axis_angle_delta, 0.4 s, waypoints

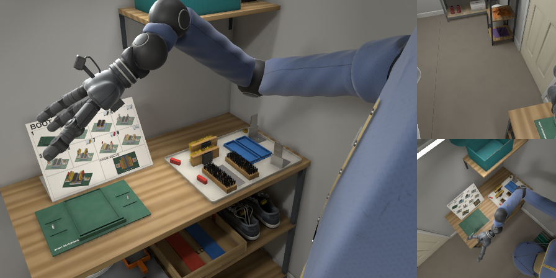R 705 185 525, 39 75 -53, 84 -53 -13, 152, tips 0 -92 177, 15 90 178, -15 90 178. Base. Camera 83 538 901, 48 -71 -52, -83 -56 1

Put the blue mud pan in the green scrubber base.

position: 2.6 0.6 -2.4; rotation: 0.54 0.62 -0.57 25.4; thumb: 0.0 0.0 0.0; index: 0.0 0.0 0.0; middle: 0.0 0.0 0.0
base: 0.0 0.0 0.0
